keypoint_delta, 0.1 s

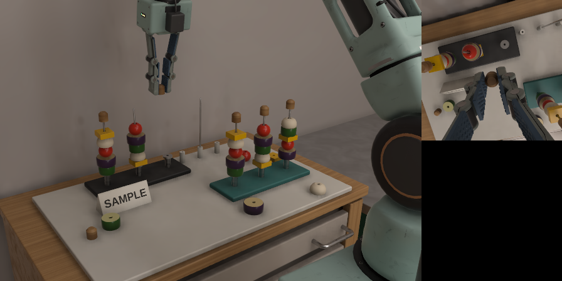R -109 266 988, -10 98 14, 80 0 60, 18. Base. Camera 517, 0 37 93, 100 0 0

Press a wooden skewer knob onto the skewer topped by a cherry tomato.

R456503511514500514485500491 B500500500
